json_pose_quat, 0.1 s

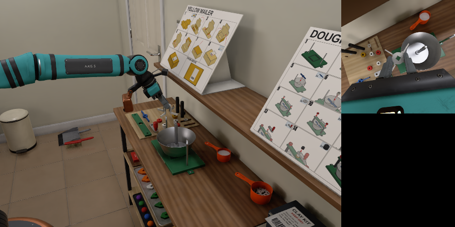R 830 175 212, 54 -5 -84, -10 -100 -1, 31. Base. Camera 557 -900 722, 23 86 -45, 96 -27 -2
{"arm": {"position": [0.830, 0.175, 0.212], "rotation": [0.010, 0.958, -0.048, 0.284], "gripper": 0.031}, "base": [0.000, 0.000, 0.000]}

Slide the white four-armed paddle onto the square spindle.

{"arm": {"position": [0.837, 0.111, 0.218], "rotation": [0.024, 0.954, -0.093, 0.284], "gripper": 0.001}}
